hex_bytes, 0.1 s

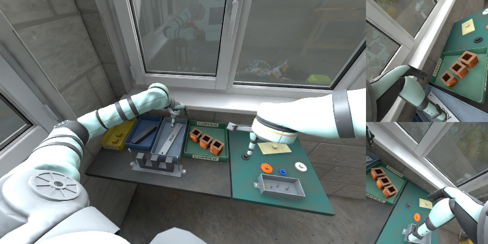R 212 380 297, 0 100 0, 49 0 87, 81, tips 13 -10 103, 18 89 104, 3 90 105. L -29 470 505, 0 100 0, -63 0 -78, 81, tips 13 10 103, 17 -88 105, 3 -89 105. Base. Camera 683, -2 69 72, 100 3 0

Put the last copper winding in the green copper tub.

done
